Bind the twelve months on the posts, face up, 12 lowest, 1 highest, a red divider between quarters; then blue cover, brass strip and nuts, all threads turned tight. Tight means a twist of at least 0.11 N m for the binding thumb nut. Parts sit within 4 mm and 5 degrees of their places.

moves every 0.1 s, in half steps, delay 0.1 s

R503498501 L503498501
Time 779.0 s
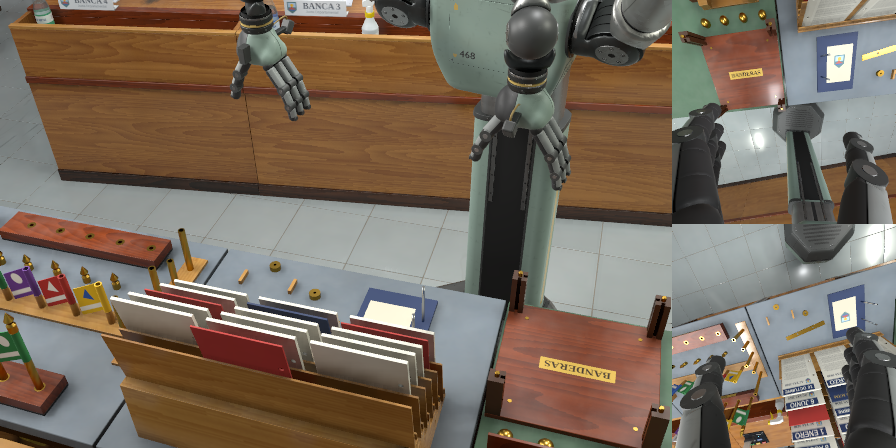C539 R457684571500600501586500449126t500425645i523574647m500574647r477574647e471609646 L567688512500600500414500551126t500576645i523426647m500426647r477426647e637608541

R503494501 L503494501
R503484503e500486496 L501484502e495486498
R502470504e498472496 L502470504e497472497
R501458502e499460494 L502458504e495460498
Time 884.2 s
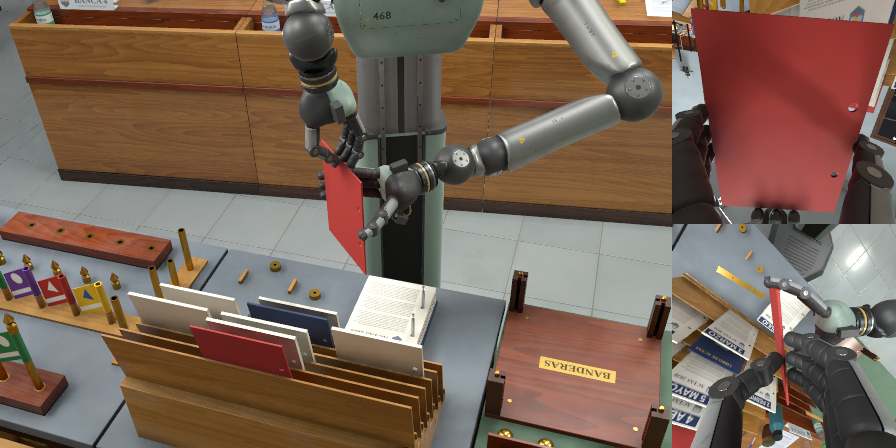C539 R491683520515599508588483543002t500490644i523509647m500509647r477509647e421599558 L494715520411509455545502411126t500582641i523419642m500419642r477419642e629686563

R457502486492486508500t500490501i500509500m500509500r500510500 L519550505535482470500e503474481
R430534473489476511500e487504510 L519556505540482466500e495470474
R409554465486470513500e478514509 L519558503541482463500e484468468
R401560462484468513500t500497500i500502499e472522510 L519558503541480463500
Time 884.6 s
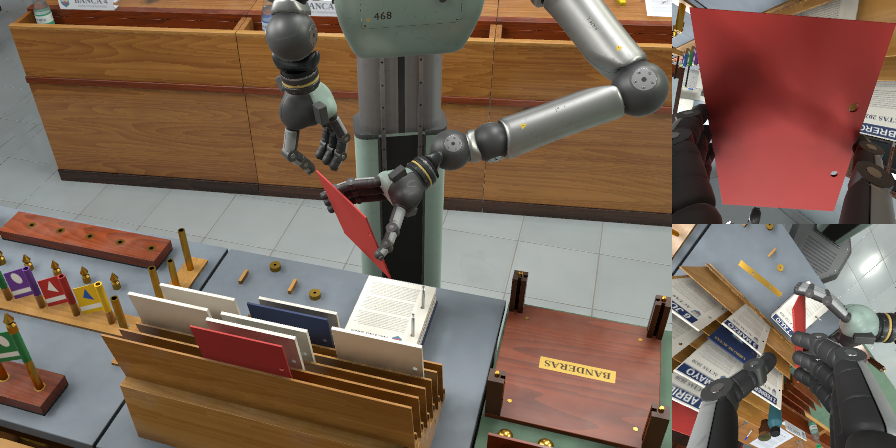C539 R480686515509600503583491555018t500482645i523518647m500518647r477518647e419597561 L498727520423540451558513419126t500582641i523419642m500419642r477419642e630682560

R397562463485468515500e470526511 L519558503541480463500
R397562463483466516500e470530511 L521558504543480462500
R401562462483466516500t500499500 L522558501543480462500
R401560462482466514500e460552513 L522560501543480462500
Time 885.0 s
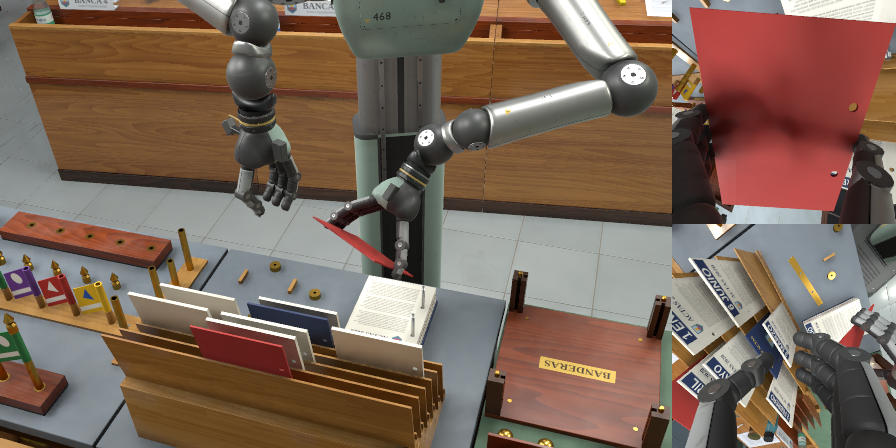C539 R457700506499600493567506574021t500480645i523519646m500519647r477519647e412603564 L503740520445572458573518434126t500582641i523419642m500419642r477419642e621676552

R400562460482466514500e454568515 L522562501543480462500
R403562461482468514500e452580520 L520560502543480462500
R408560463482468514500e455580526 L520560502543480462500
R423552472486474513500e466564523 L521560504542480465500
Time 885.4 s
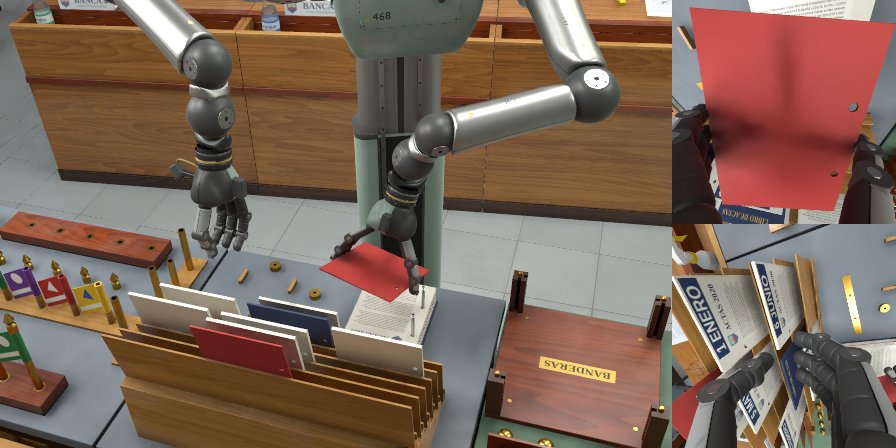C539 R435714498492598480545522587022t500479645i523519646m500519647r477519647e402616568 L507754520472593478586514451126t500582641i523419642m500419642r477419642e603674545

R446546482489482509500e478550516 L521556504540480466500e396478486
R478548494493490505500e488544507 L518542506530486474500i500509504r500510505e409468486
R496552506 L513526501519490483500e431472492
R506542508 L508512503509496492500e462482497
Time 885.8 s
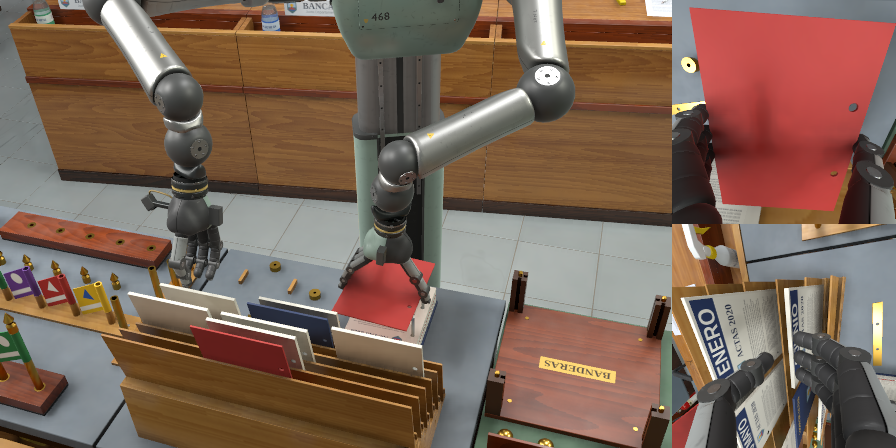C539 R424726494490596473533529590022t500479645i523519646m500519647r477519647e396628572 L511765521495600500593505465126t500582641i523419642m500419642r477419642e583671542

R506530508498500501500 L505502502503498497500e480488498
R505514507 Le490494498
hold
hold
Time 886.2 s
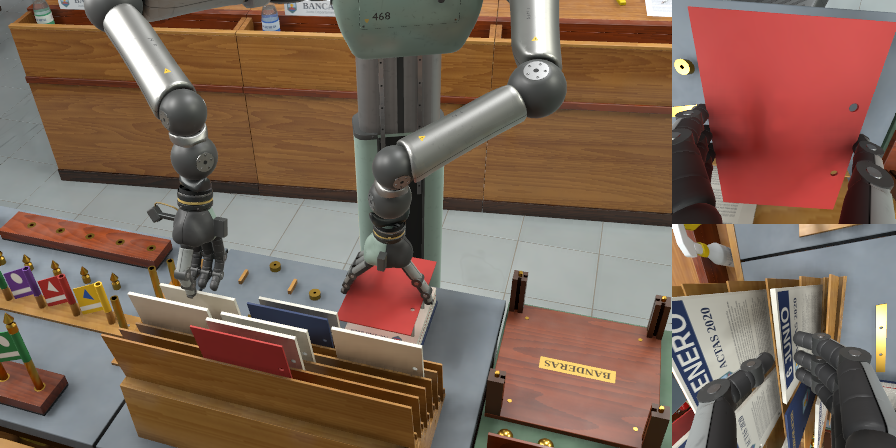C539 R424732495489595472533530590022t500479645i523519646m500519647r477519647e396631572 L512766521497600503594503467126t500582641i523419642m500419642r477419642e578668541

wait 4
L503498503
R503496503
L503498503
hold
hold
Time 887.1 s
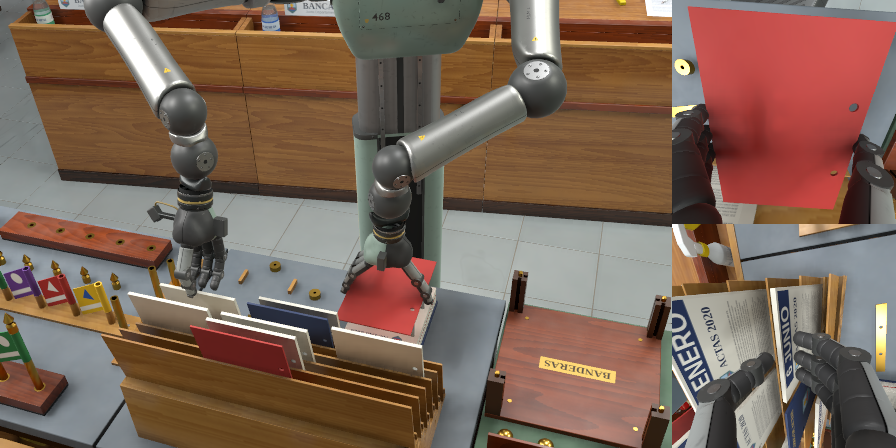C539 R425732495489595472533530590022t500479645i523519646m500519647r477519647e396631572 L512766521497600503594503466126t500582641i523419642m500419642r477419642e579668541

Lt500484506m500509504r500510504
R503502503 L503502501
R503504503 L503506503499500498500
R501506502 L503508503
R501506502 L503508503
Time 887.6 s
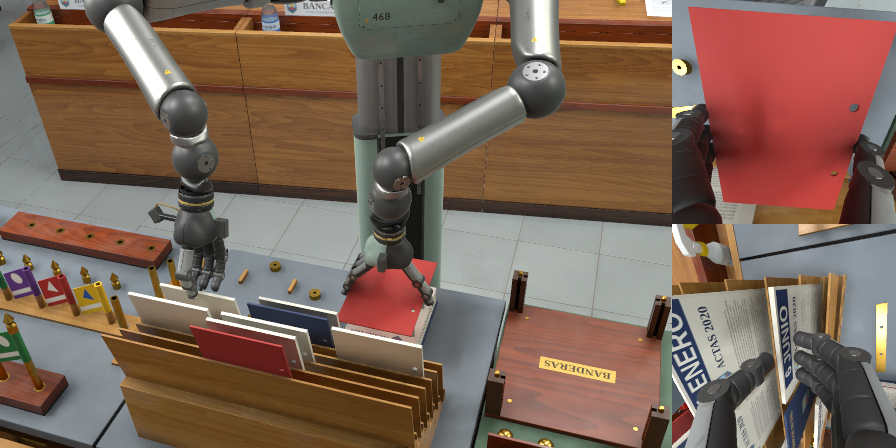C539 R425733495489595472533530590022t500479645i523519646m500519647r477519647e396632571 L512767521498600503594503466126t500582641i523419642m500419642r477419642e578668541

R502508504 L503510503498500501500
R502508504 L502510504
R503510501 L502508504
R503510501 L501508502
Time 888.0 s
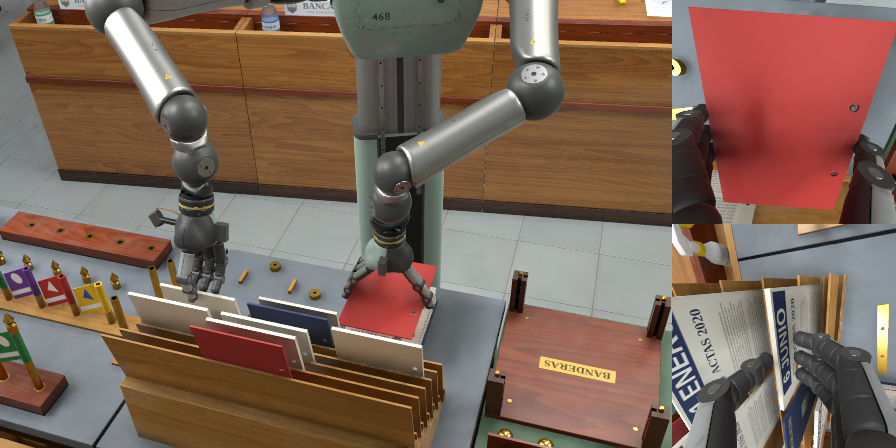C539 R425735495489595472533530590022t500479645i523519646m500519647r477519647e396632571 L513770521498600502594502466126t500582641i523419642m500419642r477419642e578669541

R501508502 L501508502
R501506502 L501508502
R503504501
hold
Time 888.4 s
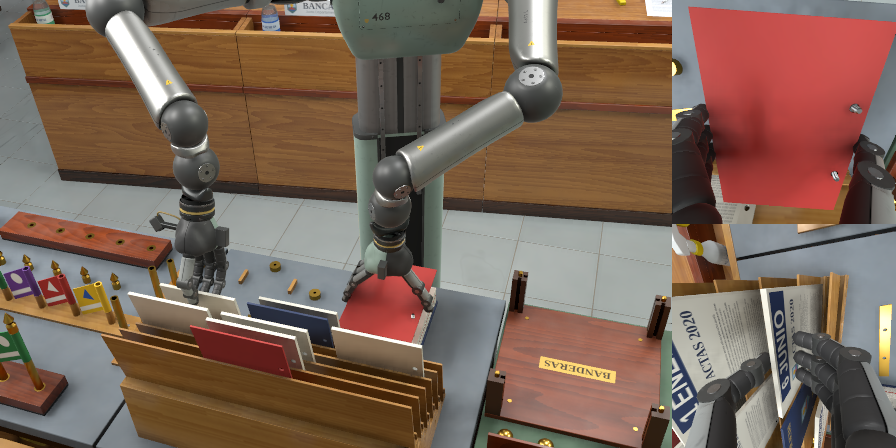C539 R424737495489595472533530590022t500479645i523519646m500519647r477519647e397633570 L512772521498600502594502466126t500582641i523419642m500419642r477419642e577671542

R503498503
hold
Rm500499500r500499500 L503498503
Rt500504500i500497501m500495500r500495500 L503510503
Rt500505500i500496501m500494500r500494500 L501528502
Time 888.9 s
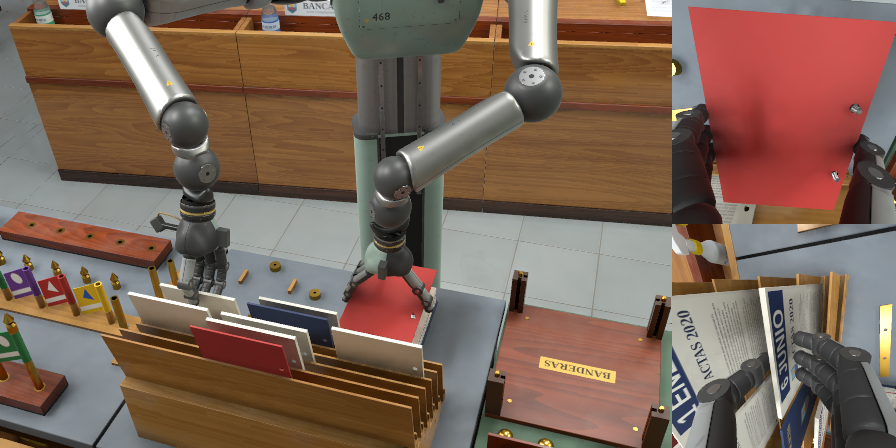C539 R425737495489595472533530590020t500480645i523519646m500518647r477518647e397633570 L513773521498600502594502466126t500582641i523419642m500419642r477419642e577671542

Rt500505500i500495500m500494499r500494499 L501542502
Rt500505500i500494500m500494500r500494500 L502548504t500485506i500508503r500508503
Rt500505500i500494500m500494500r500494500 L502538504t500493503i500504502m500504502r500504502
Rt500505500i500494500m500495500r500495500 L502522504t500501500i500499500m500499500r500500501
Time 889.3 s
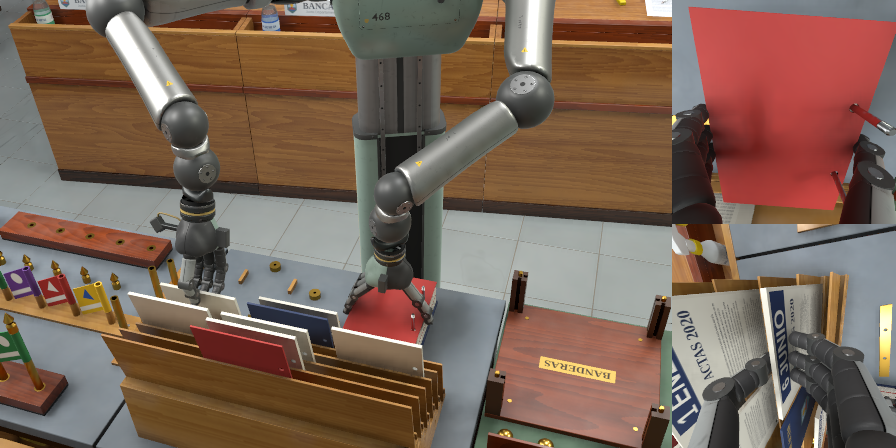C539 R425737495489595472533530590009t500485645i523513647m500511647r477512647e397633570 L513781521498600502594502466126t500582641i523419642m500419642r477419642e575675544

Rt500501500i500494500m500499500r500494500 L501506502r500499500
Rt500500499i500494499m500500499r500499499 L503500501t500501499i500499499m500499499r500500499
Rt500506497i500497498m500496498r500496498 Lr500500499
Rt500514494i500495497m500492497r500494497 L503496501t500501499i500499499m500499499r500498499
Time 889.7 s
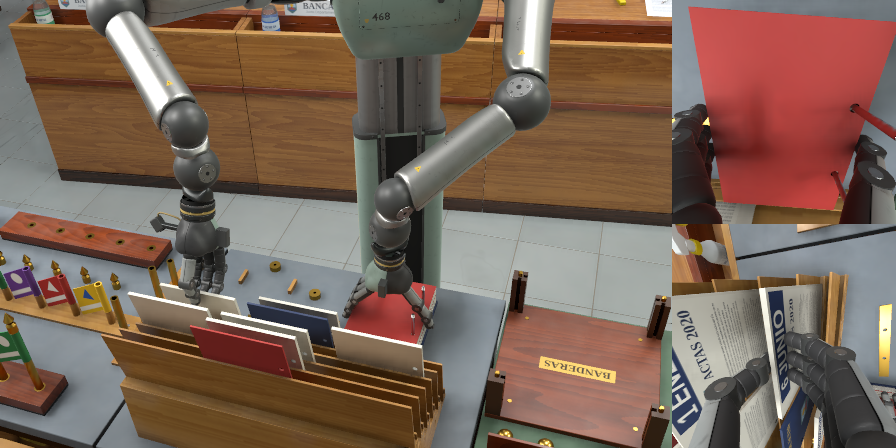C539 R425737495489595472533530590009t500484646i523509647m500510647r477510647e397633570 L512783521498600502594502466126t500584640i523417641m500417641r477418642e574676545

Rt500520491i500493496m500490496r500491496 L502480504494504507500t500505496i500495496m500495496r500493495
Rt500520491i500491496m500490496r500490496 L500458504486508513500t500508494i500493495m500493495r500492494
R502490504m500490496 L499432507478512520500t500507495e586484487
R502482506t500518492 L495408509469518529500t500505497i500496497m500496497e609486495
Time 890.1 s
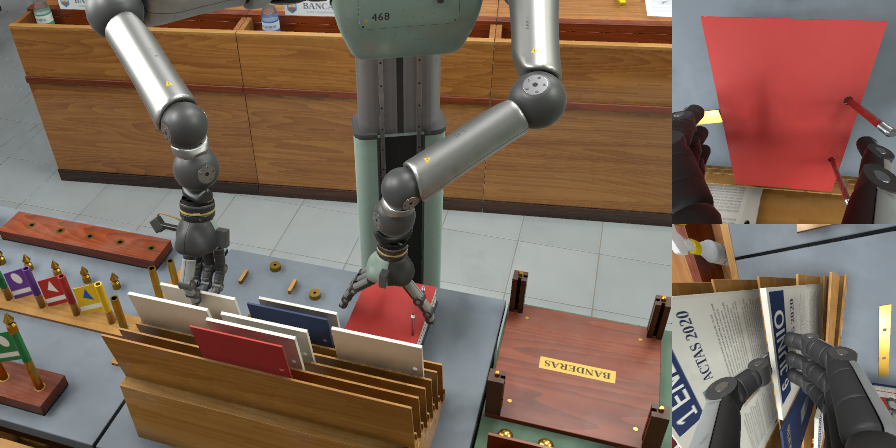C539 R425737495489596473533529590004t500487645i523509646m500509646r477509647e397633570 L512777521492600495592506462126t500588636i523412638m500412638r477411637e580675544

R505458513502500499500 L495392509464520533500
R509424522504500498500m500489496 L495384509461522536500
R510394528506500499500 L494384511461524536500
R510380533508500499500 L494386511461524536500i500499500m500499500
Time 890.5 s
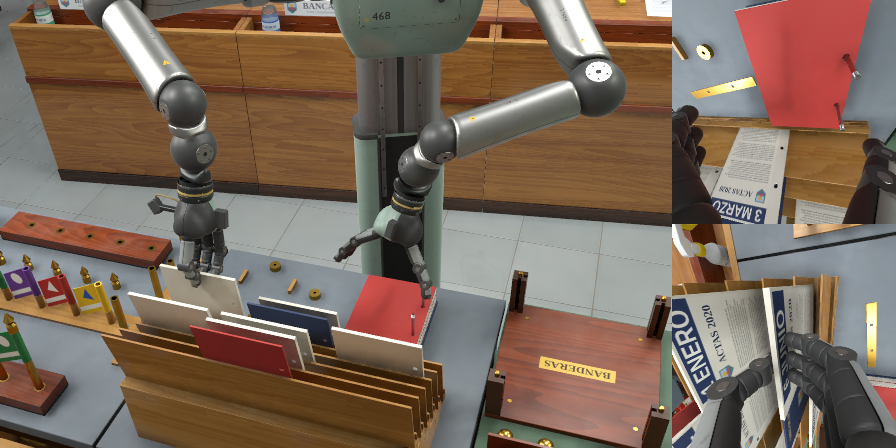C539 R426726498490596475533527590003t500488644i523509646m500509647r477509647e395630573 L510754522466590472583515446126t500592634i523410636m500410636r477409635e605670543

R512374534508500499500e498456516 L493386509461522536500e599480529
R513372536510500498500e506440515 L492388508461522536500e592484537
R526380537511506495500t500514493i500490496m500488495r500490496e518422506 L491390508460524539500e584496545
R546396537513514495500e531412496 L492392506460524539500e575506548
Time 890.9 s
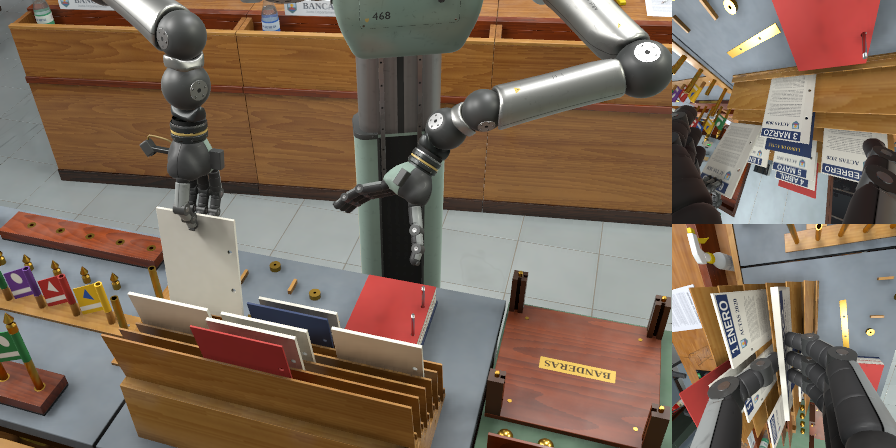C539 R429700505493598481534520592001t500490644i523509646m500509647r477509647e394621578 L507729523439567458568516428126t500592634i523409636m500409636r477409635e626666549

R574422536514524492500e545410483 L493406505460524539500e561522552
R603458532517536488500e558418467 L493432505458522540500e544538551
R619486530516542487500e561442454 L493462503459522537500
R625498527516544487500e556470448 L494486501463520535500
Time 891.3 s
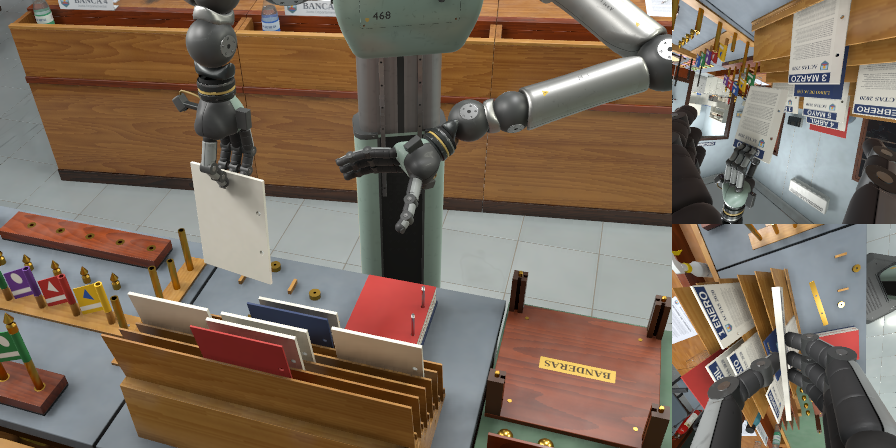C539 R447686512498600492553508584001t500490644i523509647m500509647r477509647e403603575 L505711524418535455551510414126t500592634i523409636m500409636r477409635e639669560

R625502527515544485500t500513494m500487494r500489495e552488448 L494500501469516529500
R627504526514546483500e550496448 L496504502479510518500
R622502526514544483500e548504449 L498502505489504509500
R616502527515540485500e543508453 L500502504495502504500
